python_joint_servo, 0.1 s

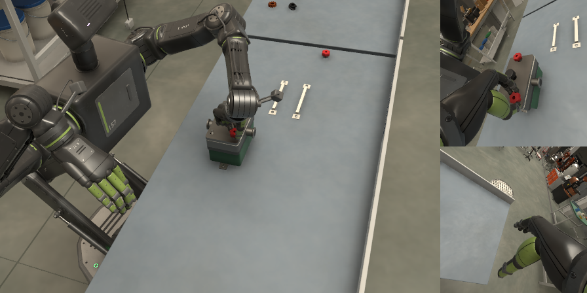R joints 138 69 -83 102 -83 106 -146, 379 -356 355, 0 0 -100, 100 0 0, 96, tips 15 -12 123, 21 106 124, 4 106 125, -13 107 122, -28 104 102. L joints 117 9 -114 75 132 -116 -162, 427 94 139, 0 1 -100, 75 -66 -1, 22, tips 13 -30 123, 24 -65 125, 6 -68 125, -10 -43 56, -22 -41 51. Torso joints 282. Base. Camera 916 -759 1092, -38 59 -72, 88 48 -7
right.servo_j([2.409, 1.207, -1.456, 1.772, -1.440, 1.845, -2.554])
right.gripper.move(0.096)
right.move_thumb(0.015, -0.012, 0.123)
right.move_index(0.021, 0.106, 0.124)
right.move_middle(0.004, 0.106, 0.125)
right.move_ring(-0.013, 0.107, 0.122)
right.move_little(-0.028, 0.104, 0.102)
left.servo_j([2.045, 0.153, -1.997, 1.314, 2.304, -2.017, -2.826])
left.gripper.move(0.022)
left.move_thumb(0.013, -0.030, 0.123)
left.move_index(0.024, -0.065, 0.125)
left.move_middle(0.006, -0.068, 0.125)
left.move_ring(-0.010, -0.043, 0.056)
left.move_little(-0.022, -0.041, 0.051)
torso.move(0.282)
base.move(0.000, 0.000, 0.000)

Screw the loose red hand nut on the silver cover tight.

right.servo_j([2.410, 1.208, -1.456, 1.773, -1.440, 1.846, -2.554])
left.servo_j([2.047, 0.151, -1.995, 1.314, 2.310, -2.018, -2.818])
left.gripper.move(0.007)
left.move_thumb(0.014, -0.045, 0.119)
left.move_index(0.023, -0.057, 0.123)
left.move_middle(0.006, -0.059, 0.122)
left.move_little(-0.022, -0.042, 0.051)
